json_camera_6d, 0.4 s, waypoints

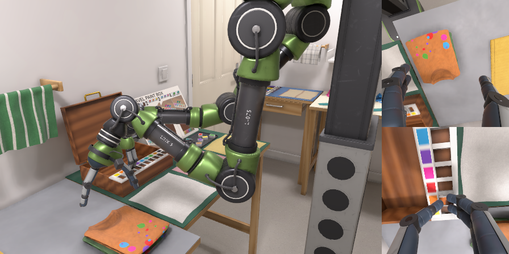R -254 159 1165, 1 94 34, 83 18 -52, 6, tips 0 -12 146, 12 11 147, -12 11 147. L -225 181 826, 2 94 35, -80 22 -56, 126, tips 0 75 145, 12 -74 147, -12 -74 147. Base. Camera 640, -2 -94 -34
{"right": {"position": [-0.254, 0.159, 1.165], "rotation": [0.552, -0.295, 0.780, 0.834, 0.179, -0.522], "gripper": 0.006, "thumb": [0.000, -0.012, 0.146], "index": [0.012, 0.011, 0.147], "middle": [-0.012, 0.011, 0.147]}, "left": {"position": [-0.225, 0.181, 0.826], "rotation": [0.600, 0.265, -0.755, -0.800, 0.223, -0.558], "gripper": 0.126, "thumb": [0.000, 0.075, 0.145], "index": [0.012, -0.074, 0.147], "middle": [-0.012, -0.074, 0.147]}, "base": [0.000, 0.000, 0.000]}

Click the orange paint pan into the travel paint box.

{"right": {"position": [-0.251, 0.149, 1.164], "rotation": [0.552, -0.293, 0.781, 0.834, 0.181, -0.522], "gripper": 0.037, "thumb": [0.000, -0.029, 0.145], "index": [0.012, 0.030, 0.146], "middle": [-0.012, 0.032, 0.146]}, "left": {"position": [-0.225, 0.181, 0.826], "rotation": [0.600, 0.264, -0.755, -0.800, 0.222, -0.558], "gripper": 0.126, "thumb": [0.000, 0.075, 0.145], "index": [0.012, -0.074, 0.147], "middle": [-0.012, -0.074, 0.147]}, "base": [0.000, 0.000, 0.000]}
